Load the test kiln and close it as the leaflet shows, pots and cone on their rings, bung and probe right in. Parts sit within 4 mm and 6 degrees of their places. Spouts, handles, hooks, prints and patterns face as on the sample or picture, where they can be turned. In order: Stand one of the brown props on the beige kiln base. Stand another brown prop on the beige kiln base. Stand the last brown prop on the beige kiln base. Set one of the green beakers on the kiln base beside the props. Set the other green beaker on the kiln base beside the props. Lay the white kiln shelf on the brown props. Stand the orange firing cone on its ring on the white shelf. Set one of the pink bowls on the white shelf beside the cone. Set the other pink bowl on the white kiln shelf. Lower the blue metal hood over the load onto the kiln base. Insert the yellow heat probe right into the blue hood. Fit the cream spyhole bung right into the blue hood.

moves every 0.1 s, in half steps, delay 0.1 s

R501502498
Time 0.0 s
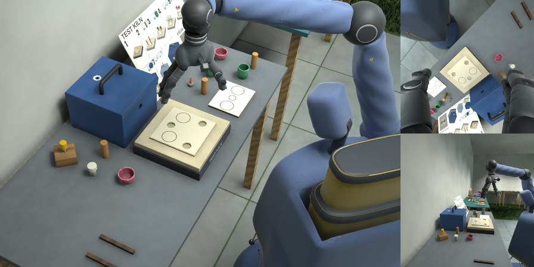C547 R511754529501600500404501471153t500408677i515590678m485590678e626703546

B498502504
B493509514
B487518528
B481526542
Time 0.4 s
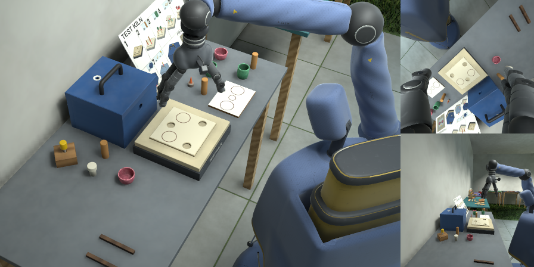C547 R508754523500600499405500468153t500408677i515590678m485590678e624703544

B475532554
B470537562
B467541568
B464544573
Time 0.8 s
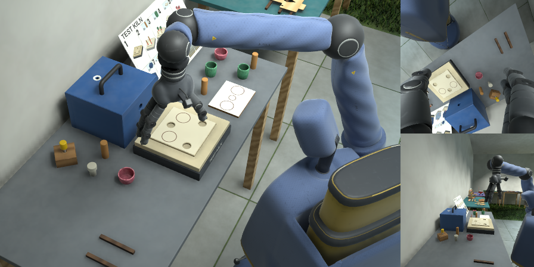C547 R496754486501600500412500452153t500408677i515590678m485590678e608703529

B464544574
B465542571
B469540565
B473535557
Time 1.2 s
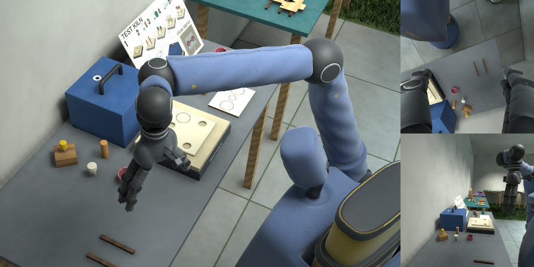C547 R489754437501600500425501434153t500408677i515590678m485590678e589703503

B477529548
B483521535
B490513521
hold
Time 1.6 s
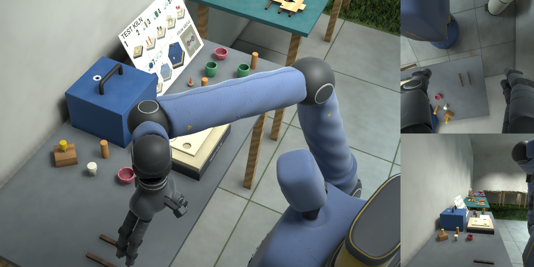C547 R491754407501600501434501425153t500408677i515590678m485590678e580703484

hold
hold
hold
hold
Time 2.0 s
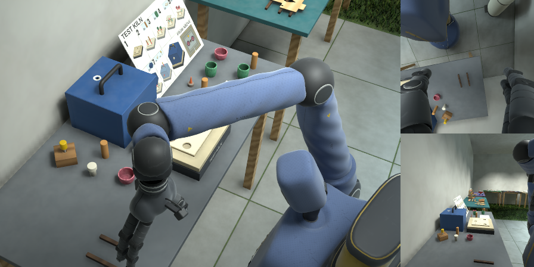C547 R491754407501600500434501425153t500408677i515590678m485590678e580703482

hold
hold
R501502498498506499500t500506500i500494500m500494500
R500504496498514499500t500512500i500488500m500488500
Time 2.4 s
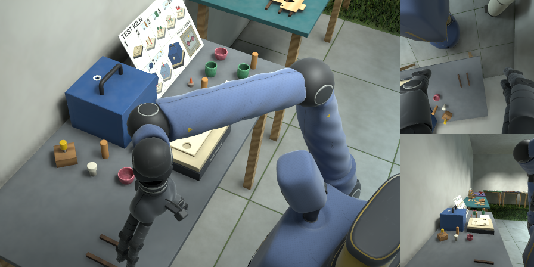C547 R491754406501600500434501425153t500408677i515590678m485590678e580703482

R497506492497524497500t500511500i500489500m500489500
R496506488495530496500t500509499i500490499m500490499
R494508489495534496500t500507499i500490499m500490499
R496506490495536496500t500506500i500489500m500489500
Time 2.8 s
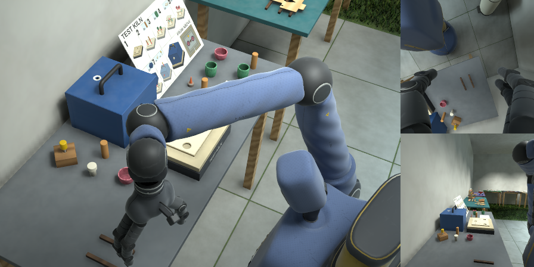C547 R490755405503600497421501439130t500422677i515575678m485575678e579703483

R496506490495536496500t500506500i500488500m500488500
R494506489495536496500t500507500i500488500m500488500
R492508488494536493500t500508500i500488500m500488500
R491508490494536493500t500508500i500488500m500488500
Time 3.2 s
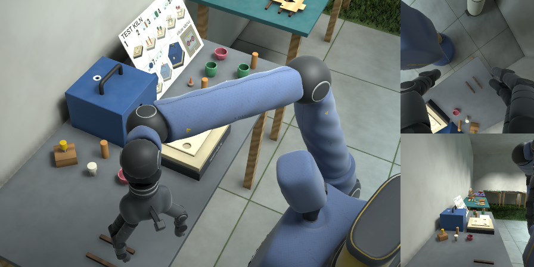C547 R488756402506600492407503463107t500431677i515560678m485560678e578703485

R492508493496536494500t500508500i500488500m500488500
R493506491498536495500t500509500i500488500m500488500
R490508492497536497500t500510500i500488500m500488500
R490510494497536497500t500510500i500488500m500488500
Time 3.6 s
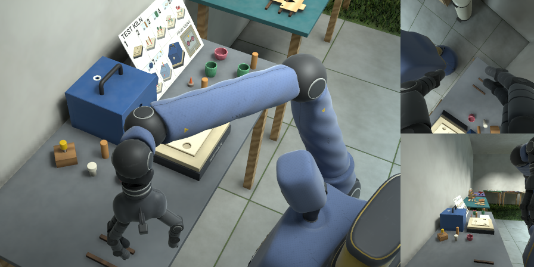C547 R486758401508599488401507490083t500441677i515546678m485546678e576704487

R491508494498536495500t500509500i500488500m500488500
R490508494496536494500t500511500i500489500m500489500
R489508495496536494500t500512500i500495500m500495500
R490508498498536495500t500512500i500496500m500496500
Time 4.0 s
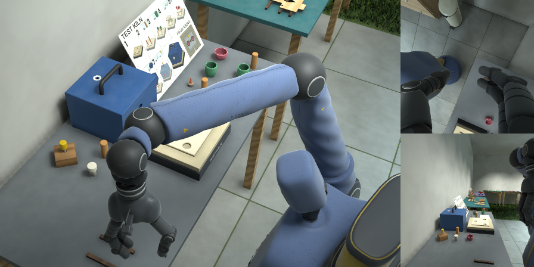C547 R483759400509598483402512518057t500454677i515532678m485532678e576704488

R490508498498536495500t500512500
R489508500499536493500t500502499i500497499m500497499
R488508502499536493500t500510497i500490498m500490498
R487510501498536495500t500502500i500499500m500499500
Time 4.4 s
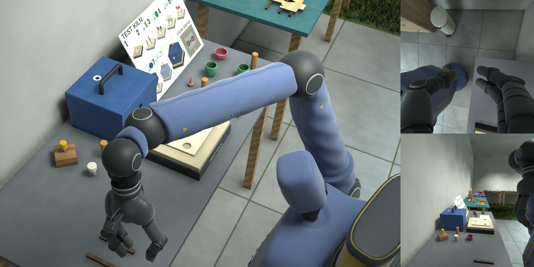C547 R480761399509598480412517543043t500464676i515529678m485529678e575704490

R488510502500536496500t500510498i500495499m500495499
R488510504502536494500t500500501i500504501m500504501
R487510505500536494500t500500501
R487510505500536496500i500504501m500504501
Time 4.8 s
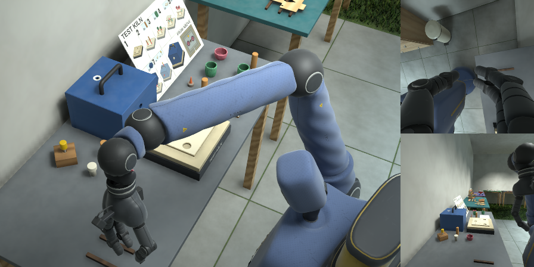C547 R477763400508597478428521566033t500471675i515526677m485526677e575704492

R488510508500536496500
R491510507500536494500
R490510509500536494500
R490510509500536494500
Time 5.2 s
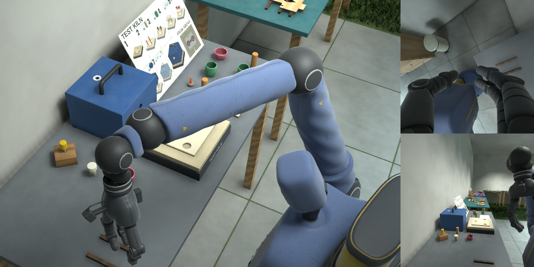C547 R474765402506597475450524583037t500469676i515529678m485529678e575704494

R491512511500536494500
R490514513502536494500
R490514513502536494500
R492512514502536494500
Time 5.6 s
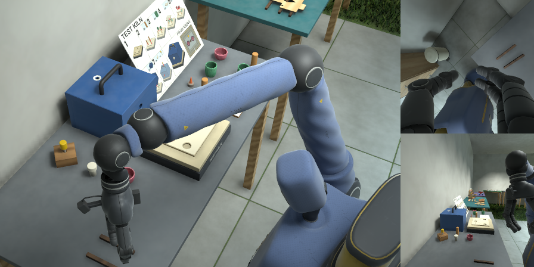C547 R471767405504597475476526594037t500469676i515529678m485529678e576703495

R492512519502536494500
R492512519504536495500
R495514517504536495500
R496514516502536494500
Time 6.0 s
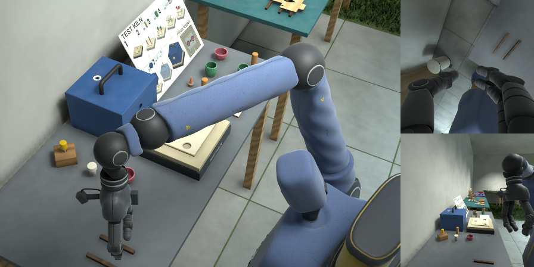C547 R469770409502597476503524597037t500469676i515529678m485529678e577703497

R497514518502536494500
R498516521503536493500
R501520524505536493500
R501524529507534494500
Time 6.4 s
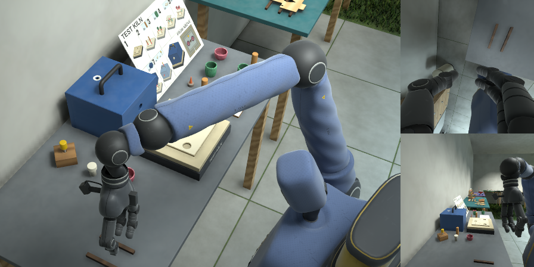C547 R468773414501597477531522593037t500469676i515529678m485529678e578702499

R505524530507534494500
R507526531507536492500
R509524530507536492500
R509526530509536495500
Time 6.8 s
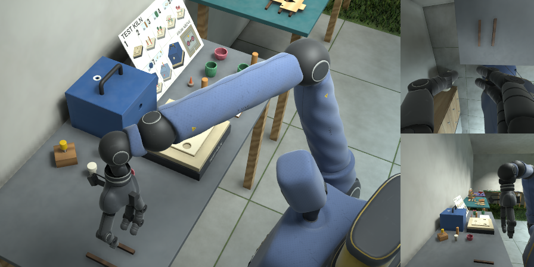C547 R469778421500598482556515581037t500469676i515529678m485529678e580702500

R509526530509536495500
R510526528509536495500
R508526529506534496500
R508526529506534496500
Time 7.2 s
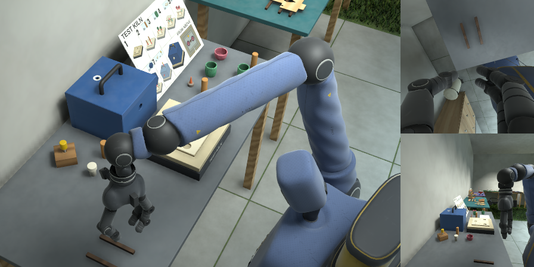C547 R471784428500599487577509564037t500469676i515529678m485529678e582701500

R507528531509536495500
R508526529508536497500
R509526530508536497500
R509526532508536497500
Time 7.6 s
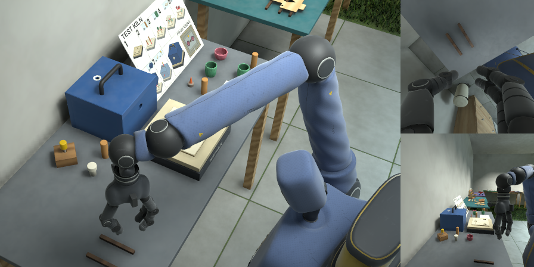C547 R472789435500600491591504541037t500469676i515529678m485529678e584700501

R509528530508536497500
R508526529507536499500
R508524527508534501500
R509522525507532499500
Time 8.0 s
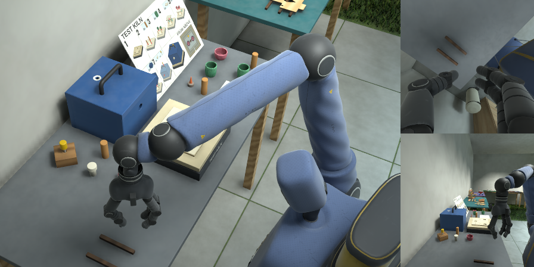C547 R474795442500600496599501514037t500469676i515529678m485529678e584700503

R506516517505524498500
R502514512504514500500
R503508503504506502500
hold
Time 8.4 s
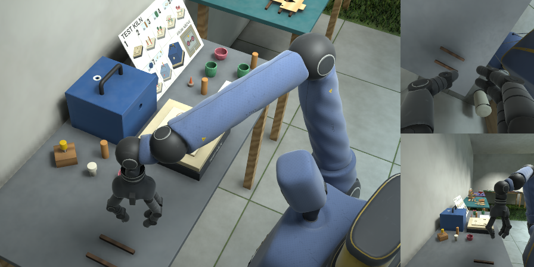C547 R475798446500600500600500499037t500469676i515529678m485529678e584700504

hold
hold
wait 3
R502502496
hold
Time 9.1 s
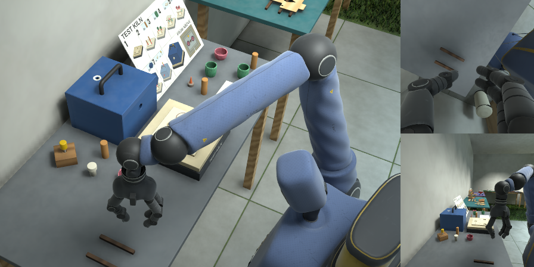C547 R475798446500600500600500499037t500469676i515529678m485529678e584700503

hold
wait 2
R501496498e496494505
R501486498e496486505
R501478498e499478502
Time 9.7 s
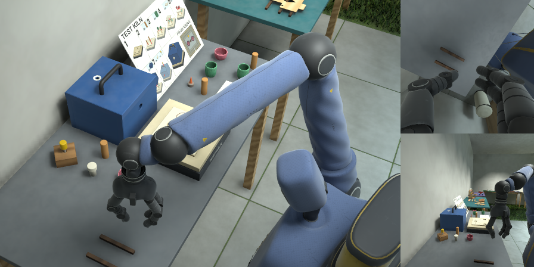C547 R475797446500600500600500499037t500469676i515529678m485529678e584700503

R503474497e500470500
R503466499e500462500
R501458498e500458500
R501452498e501458498
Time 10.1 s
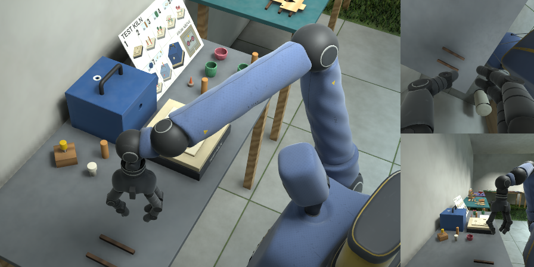C547 R475790446500600500600500499037t500469676i515529678m485529678e584693504

R501450498e503458497
R503454499e503458497
R501460498e500458500
R501464498e497458501
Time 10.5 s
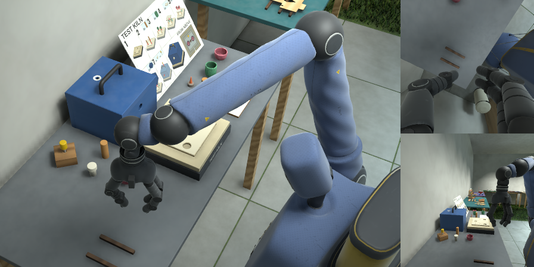C547 R475779446500600500600500499037t500469676i515529678m485529678e585684503

R501460498e500458500
R501460498e500460500
R503460499e500460500
R503462499e500460500
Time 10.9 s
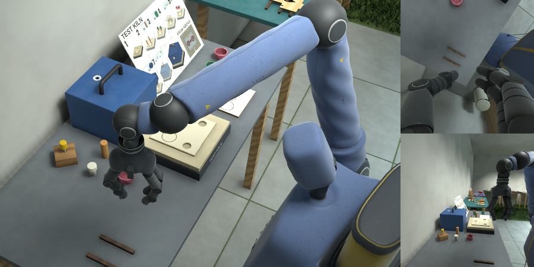C547 R475770446500600500600500499037t500469676i515529678m485529678e585675503

R501462498e500460500
R501462498e499460497
R501462498e500460500
R502462496e500460500
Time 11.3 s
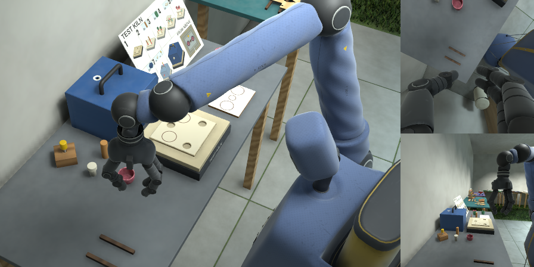C547 R475761446500600500600500499037t500469676i515529678m485529678e585666503

R502464496e498460499
R501460498e500458500
R503460499e499458502
R503458499e500458500
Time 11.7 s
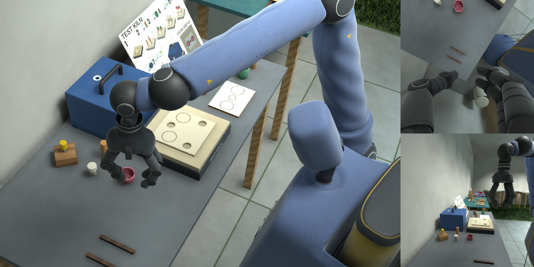C547 R475752446500600500600500499037t500469676i515529678m485529678e584657503

R501460498e500458500
R501460498e500458500
R501460498e500458500
R501458498e500458500
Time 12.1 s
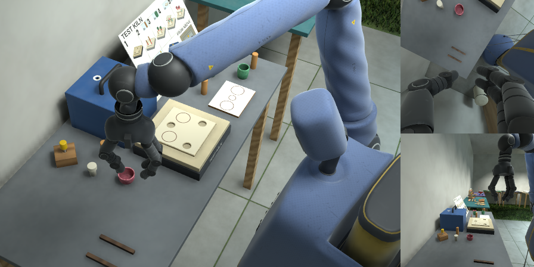C547 R475744446500600500600500499037t500469676i515529678m485529678e585648503

R503460497e500458500
R503462497e500460500
R501462498e498460499
R501460498e498460499
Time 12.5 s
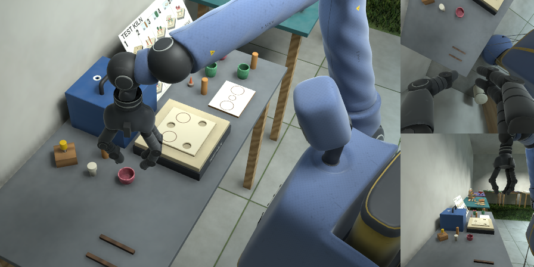C547 R475734446500600500600500499037t500469676i515529678m485529678e585639503

R501462498e500460500
R501462498e500460500
R503460499e500460500
R503464497e499460502
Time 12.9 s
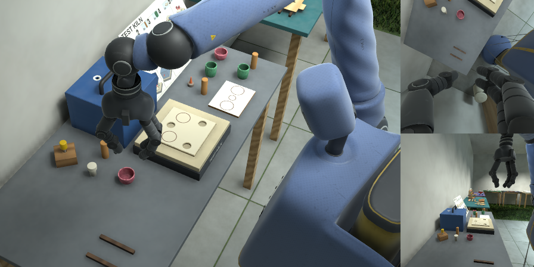C547 R475725446500600500600500499037t500469676i515529678m485529678e585630503

R502466496e497460501
R501468498e496460500
R501474498e497464503
R501482498e497474501
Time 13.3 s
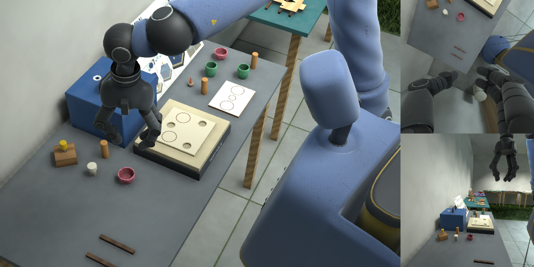C547 R475717446500600500600500499037t500469676i515529678m485529678e584621503

R503488497e500488500
R503494497e500496500
hold
R501500498
